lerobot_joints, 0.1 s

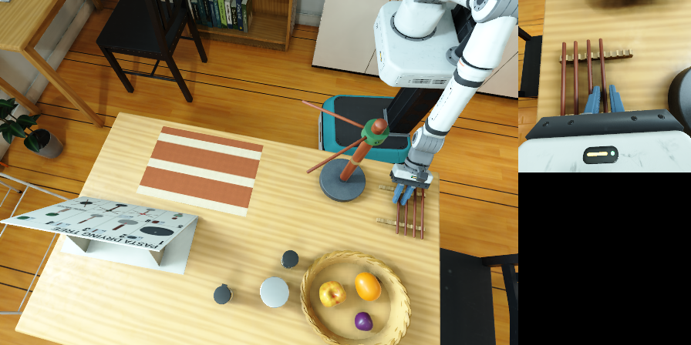R joints -86 54 107 11 -19 -6, 116 630 772, 10 59 -80, 99 -16 0, 17. Torso joints 518. Base. Camera 552 942 1719, 4 -38 -93, -100 -6 -2
{"j1.pos": -86.1, "j2.pos": 54.4, "j3.pos": 107.3, "j4.pos": 10.6, "j5.pos": -18.7, "j6.pos": -5.7, "grip.pos": 15, "t1.pos": 518.4, "forward.pos": 0.0, "left.pos": 0.0, "turn_left.pos": 0.0}

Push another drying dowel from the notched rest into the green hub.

{"j1.pos": -86.1, "j2.pos": 54.5, "j3.pos": 107.2, "j4.pos": 10.6, "j5.pos": -18.7, "j6.pos": -5.7, "grip.pos": 0, "t1.pos": 518.4, "forward.pos": 0.0, "left.pos": 0.0, "turn_left.pos": 0.0}
